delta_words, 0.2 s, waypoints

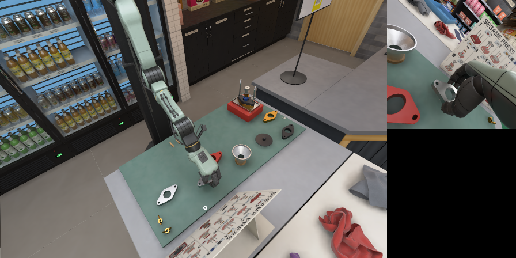R -10 773 439, -5 100 -5, 64 0 -77, 49, tips 20 21 149, 31 89 150, 7 89 150, -13 51 68. Base. Camera 1685, -7 72 69, 100 10 0

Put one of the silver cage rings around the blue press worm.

R right 13 up 24 away 26 ccw 7 close 15t503541489i498478495m500479493r500501499 B500500500
